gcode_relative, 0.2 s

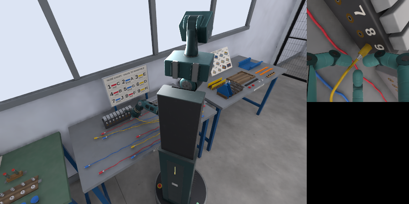R 178 539 52, 37 51 -78, 93 -19 31, 22, tips 0 -20 136, 16 9 137, -17 10 136. Base. Camera -661 -160 1030, 69 39 -62, 43 -90 -8

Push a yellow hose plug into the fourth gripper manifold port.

G91 G1 X2.1 Y-22.4 Z19.9 A0.1 B0.0 C-4.0 S21.8
